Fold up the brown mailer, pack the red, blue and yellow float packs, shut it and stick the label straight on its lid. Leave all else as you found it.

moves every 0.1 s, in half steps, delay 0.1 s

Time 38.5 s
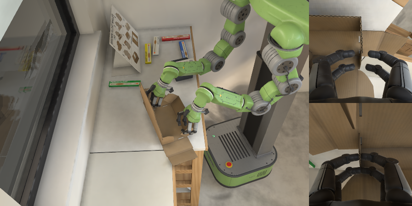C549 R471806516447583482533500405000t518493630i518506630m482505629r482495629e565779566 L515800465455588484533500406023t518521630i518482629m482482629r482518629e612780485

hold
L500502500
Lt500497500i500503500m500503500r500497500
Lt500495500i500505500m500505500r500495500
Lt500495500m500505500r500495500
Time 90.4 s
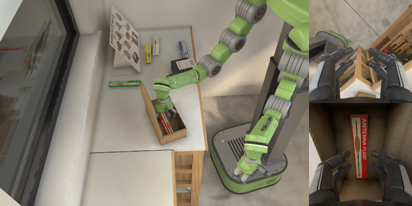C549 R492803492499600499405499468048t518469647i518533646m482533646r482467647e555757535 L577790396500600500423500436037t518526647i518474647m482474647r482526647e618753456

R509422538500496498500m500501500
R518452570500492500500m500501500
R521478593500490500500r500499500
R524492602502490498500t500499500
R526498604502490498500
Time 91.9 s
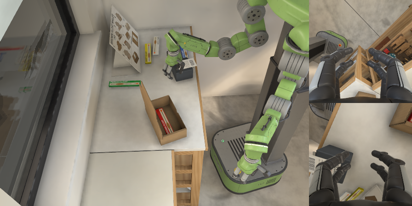C549 R509792566499600499425499433053t518466646i518535646m482534646r482466646e582757568 L577790396500600500423500436037t518526647i518474647m482474647r482526647e618753456

R523500594502436500500
R521500587502432500500
R518500579502430500500
R517500572502430500500
R518500570502432500500
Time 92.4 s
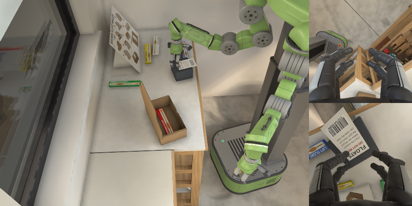C549 R515793589500600499480499402053t518466646i518535646m482534646r482466646e587753573 L577790396500600500423500436037t518526647i518474647m482474647r482526647e618753456

R518500570502430500500
R520500571502430500500e501492514
R518500568502430500500e497498514
R518500568502430500500e495500515
R518500568502430500500e495498517
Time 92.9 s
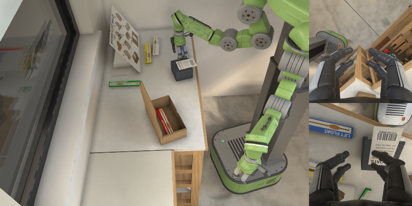C549 R519793606500600499538499408053t518466646i518535646m482534646r482466646e587750576 L577790396500600500423500436037t518526647i518474647m482474647r482526647e618753456

R518500570502430500500e492498519
R518500568502432500500e492496521
R518500568502430500500e492492523
R518500568502430502500e491494525
R518500568502430502500e491494527
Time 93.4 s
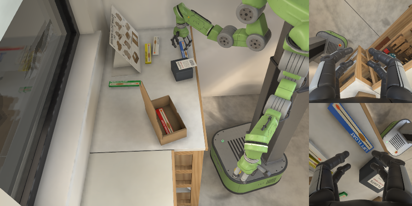C549 R524793627500600499590500457053t518466646i518535646m482534646r482466646e584749583 L577790396500600500423500436037t518526647i518474647m482474647r482526647e618753456

R518500566500432500500
R517498562502436500500
R513498549502448500500
R510498534502464500500
R505498517502482500500
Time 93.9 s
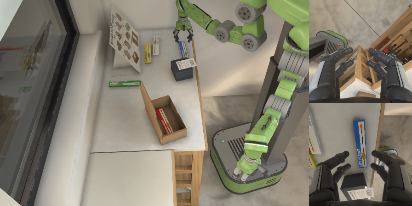C549 R527794641500600499600500508053t518466646i518535646m482534646r482466646e582745590 L577790396500600500423500436037t518526647i518474647m482474647r482526647e618753456

hold
hold
hold
hold
R502498498
R503498496
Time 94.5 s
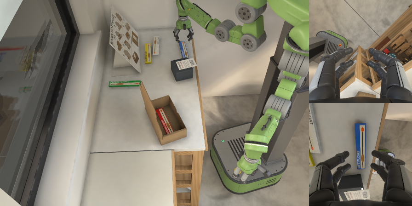C549 R527793642500600500599500510053t518466646i518535646m482534646r482466646e582745590 L577790396500600500423500436037t518526647i518474647m482474647r482526647e618753456

hold
hold
hold
R505534495
R506570491500502502500
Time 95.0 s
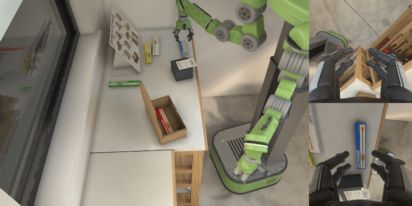C549 R528796641500600500599500510053t518466646i518535646m482534646r482466646e583747589 L577790396500600500423500436037t518526647i518474647m482474647r482526647e618753456

R506586491
R503584494
R501568496
R500546498
R502522500
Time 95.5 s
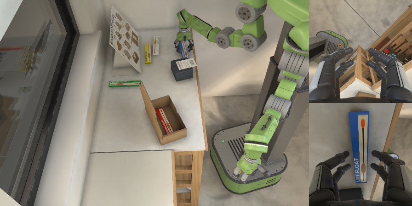C549 R528816639500600499600500509053t518466646i518535646m482534646r482466646e584756587 L577790396500600500423500436037t518526647i518474647m482474647r482526647e618753456

hold
hold
Rt500503500i500498500m500498500r500502500
Rt500505500i500496500m500495500r500505500
Rt500505500i500496500
Rt500505500i500496500m500495500r500505500
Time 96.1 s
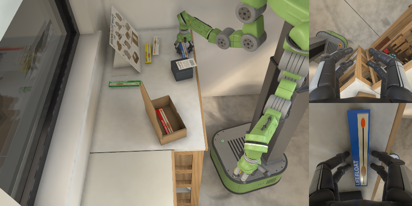C549 R528817640500600500600500509048t518469647i518533646m482532646r482468646e584756587 L577790396500600500423500436037t518526647i518474647m482474647r482526647e618753456

Rt500505500i500496500m500495500r500505500
Rt500505500i500496500m500495500r500505500
Rt500505500i500496500m500495500r500505500
Rt500501500i500496500m500500501r500505500
Rt500502499i500497499m500497499r500503499
